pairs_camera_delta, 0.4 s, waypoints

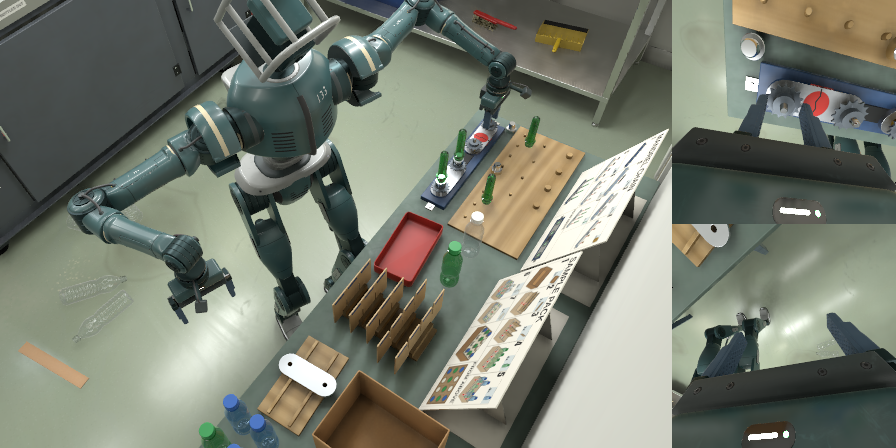R -293 184 1323, 6 60 80, -83 47 -29, 110. L 485 -327 1811, 6 59 80, -59 67 -45, 44. Base. Camera 1350, -6 -60 -80

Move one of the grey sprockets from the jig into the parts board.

R: position x=+0 y=+0 z=+0 | L: position x=+0 y=+4 z=+6 rotation rx=+0.1 ry=+0.0 rz=+0.0 | base forward=+0 left=+0 turn_left=+0.0
